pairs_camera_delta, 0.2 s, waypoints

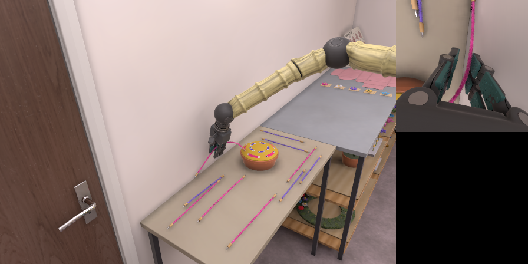R 84 86 1394, -11 70 71, -61 -61 50, 22. Base. Camera 847, -8 -88 -48

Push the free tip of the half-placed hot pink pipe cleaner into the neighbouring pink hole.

position x=-3 y=+15 z=-8 rotation rx=+0.5 ry=-5.3 rz=-4.1 grip=-3 | base forward=+0 left=+0 turn_left=+0.0
